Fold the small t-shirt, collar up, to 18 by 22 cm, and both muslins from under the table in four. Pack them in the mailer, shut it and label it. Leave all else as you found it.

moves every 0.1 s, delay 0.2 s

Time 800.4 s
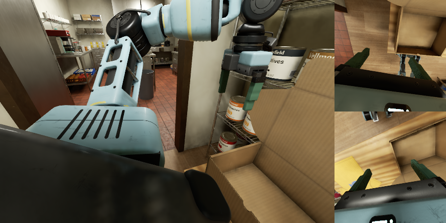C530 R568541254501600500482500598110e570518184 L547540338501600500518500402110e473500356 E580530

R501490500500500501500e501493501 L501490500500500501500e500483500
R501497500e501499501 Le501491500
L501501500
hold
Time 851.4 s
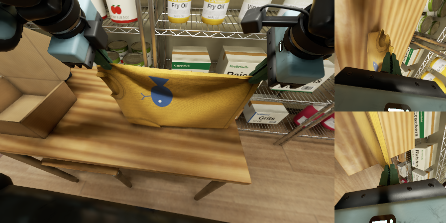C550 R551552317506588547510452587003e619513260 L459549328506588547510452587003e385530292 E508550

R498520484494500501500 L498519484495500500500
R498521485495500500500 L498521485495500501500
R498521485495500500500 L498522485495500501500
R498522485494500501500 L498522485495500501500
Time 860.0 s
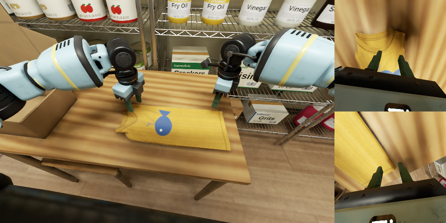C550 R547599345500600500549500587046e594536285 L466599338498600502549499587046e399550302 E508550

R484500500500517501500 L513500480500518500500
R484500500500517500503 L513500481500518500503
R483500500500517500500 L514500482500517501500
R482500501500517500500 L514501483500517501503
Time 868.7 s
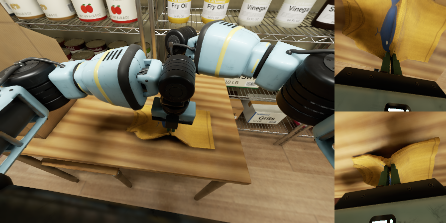C550 R505592343493599492599506488007e562535293 L501592311495600509599506489005e427545310 E508550

R497480500501501503500 L496480500501500503500e502475499
R496479500500501503500 L496480501500500503500e502474498
R496481501500500503500 L496481501500500503500e501474498
R495481501500500503500 L495480501500499503500e501478497
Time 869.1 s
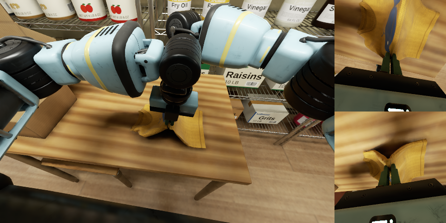C550 R503583343489599493599510487007e563531292 L499583311491599510599510489005e428534309 E508550

R494481500500500503500 L494481500500499503500e499478496
R493481501501500503500 L494481501500500503500e499476495
R492484501500500503500 L492483501500500504500e498479495
R491480501500501503500 L491481502501500504500e497478494
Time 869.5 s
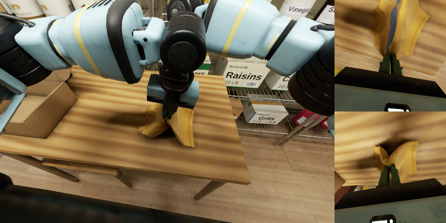C550 R501576344485599493598514487006e562528292 L497576311487599510598514490005e428525308 E508550

R490481501500501503500 L490481502501500503500e495475492
R489482501501500503500 L489482501500499503500e494478492
R488482501501500503500 L488482501500499503500e494480492
R488482502500500503500 L487482502500500503500e494479491
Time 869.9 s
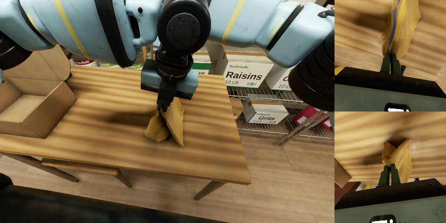C550 R497567344480598494597519487006e559524291 L493567312482598510598519490005e426514304 E508550

R487483502500500503500 L487482502501500503500e493483492
R487483501501500503500 L487483502501499503500e494488494
R489487501501501503500 L489487501500500503500
R492490501 L492490501500500502500
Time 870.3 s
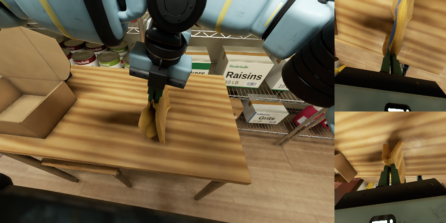C550 R492560345476597494596523487006e553521290 L488560312478597511597523491005e423507301 E508550

R496495501500500501500
L499498500500500501500
hold
L500500500
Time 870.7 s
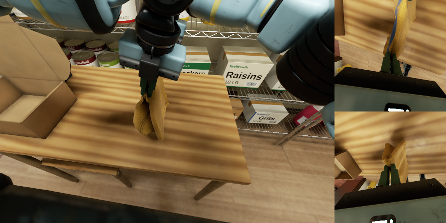C550 R489556345474596495596525487006e551520290 L485556313476596511596525491005e422506301 E508550

hold
hold
R500505500 L500505500
R500510500 L501510500
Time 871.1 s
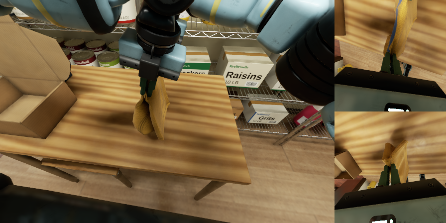C550 R489556345474596495596525487006e551520290 L485556313475596511596526491005e422506301 E508550

R501515501 L501515500
R503517500 L502517500
R504516499 L504516499
R505512499 L506513499
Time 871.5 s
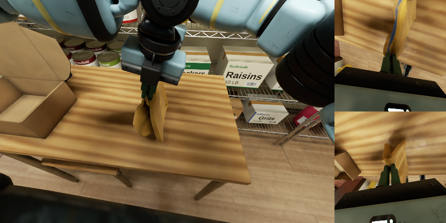C550 R489561345474596495596525487006e554523291 L485561313475596511596526491005e423509302 E508550

R509509499 L509509499500500499500
R513508499 L513507498
R517506498500500499500 L517506498500500499500
R519505498 L520506497500500499500e517500501
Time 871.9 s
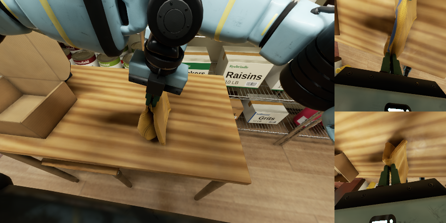C550 R492566345474596495596525487006e559525291 L488566312476596511596525491005e426511303 E508550

R520504498499500499500 L519505497500500498500e516498500
R519504498499500498500 L518504498e515501501
R518503498 L518503498500501498500e515502501
R518504498500500498500 L518504498500501498500
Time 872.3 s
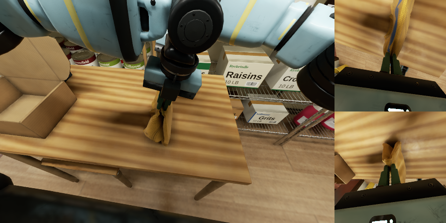C550 R500568344475597494596524487006e567526291 L496568311477597511597524491005e433511304 E508550

R518504498500500498500 L518503497500500498500
R518503497500500498500 L518503497500500498500
R518503497499500498500 L518503498500500498500
R518503498499500498500 L518504498500500498500
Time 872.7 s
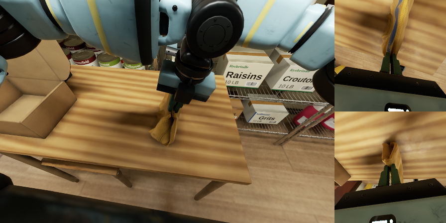C550 R508570343478597494597521487006e573526290 L504569310480597511597521491005e439513304 E508550

R517504498500500498500 L517504498500500498500
R516504498500500498500 L517504498500501498500
R516505499500500498500 L516505498499500498500
R515506498499499498500 L515506498499500498500
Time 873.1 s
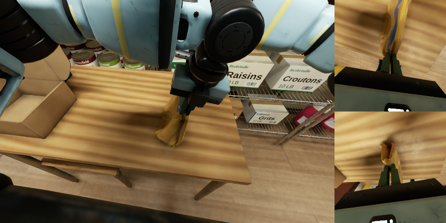C550 R515571342481598494598518487006e579526289 L512571310483598511598518490005e445514304 E508550

R515507498 L514507498500500498500
R514507498500500498500 L514507498500501498500
R514507499 L514507498500500498500
R514507499500500498500 L515508498500500498500e512502498
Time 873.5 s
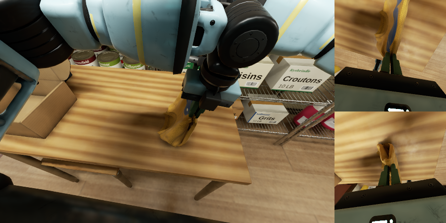C550 R522574341484598493598515487006e583528288 L518574309486598510598515490005e450517304 E508550

R514509498 L514509498500500498500
R514509498500500498500 L514509498
R514510499 L514510498500500498500
R514510499499500498500 L514511498500501498500
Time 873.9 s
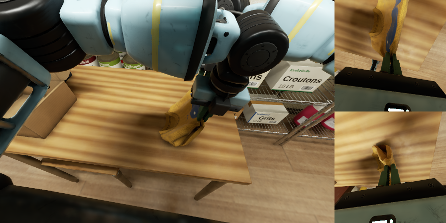C550 R528578340486599493598513487006e588529287 L524577308488599510599513490005e455518304 E508550

R514511498499500498500 L513511498500501498500
R513512498500500498500 L513511498500500498500
R513512499500500498500 L513512498499500498500
R513512499 L513513499499500498500
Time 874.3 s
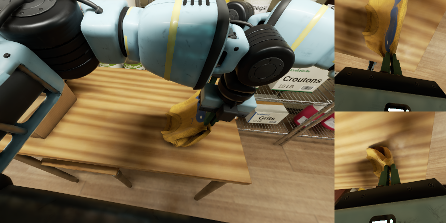C550 R534582340489599493599510487006e592531286 L530582307491599510599510489005e459522303 E508550

R513513499500500498500e507501497 L512513499500500498500
R513514498 L512514498500500498500
R511514498500499498500 L512514498500501498500
R512516498 L512516498500501498500
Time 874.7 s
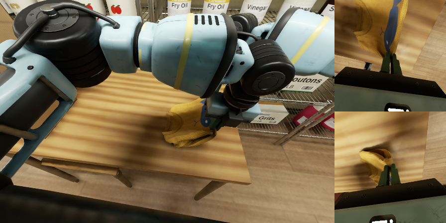C550 R539588339492599493599507487006e595533285 L535588307493599509599508489005e463526303 E508550

R511515499500500498500 L512515499500500498500
R511516499500500498500 L511516498500500498500
R511516499500500498500 L511516499500500498500
R511517499499500498500 L510516499500500498500
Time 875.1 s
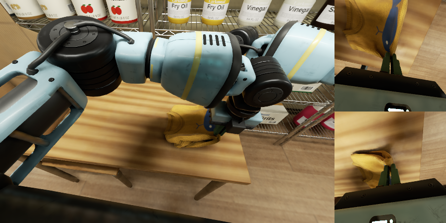C550 R544595338494600492599505488006e597536284 L541595306496600509599505489005e467531302 E508550

R511517499 L510517498
R510517499500500498500 L510517499500500498500
R510518499 L510518498499501498500
R509518499500500498500 L509518498500501498500e505519499
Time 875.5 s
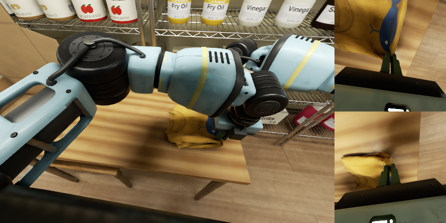C550 R549602338497600491599502488006e599539283 L545602306498600509599503489005e471536301 E508550

R508515500 L507516499500500498500
R505511500 L505511499
R502505500500500499500 L503504500
hold
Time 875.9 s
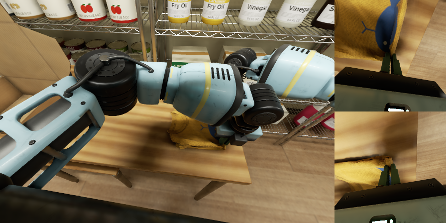C550 R553608337499600492599500488006e600542282 L548608305501600508599500489005e472541301 E508550

hold
hold
hold
Le498505501
Le499512501
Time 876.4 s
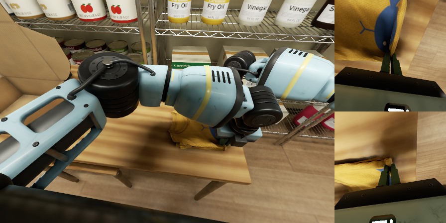C550 R553609337500600491599499488006e600542283 L549609305501600508599500488005e473541301 E508550

Le497516501
R501500500500500500511 L502500500500500500513e500514499
R503501500 L503501499e502511498
R505500500500500500515 L505500499500500500518e504507497
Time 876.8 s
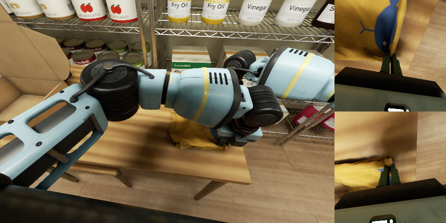C550 R553609337500600491599499488008e600542282 L549609305501600508599500488006e472547301 E508550

R505500499 L505500499
R504499499500500500504 L504498500500500500504
R502497500 L502497500
R501492500500500500506 L501493500500500500506
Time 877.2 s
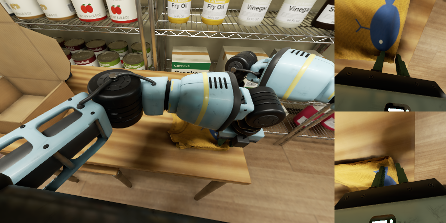C550 R555610337500600491599499488034e601542282 L551609305501600508599500488034e474549300 E508550

R501485500 L501486500
R501479499500500500505 L501478500501500500505e498494501
R499474500e501485499 L499474500e499491501
R498477500 L497478501500500500500
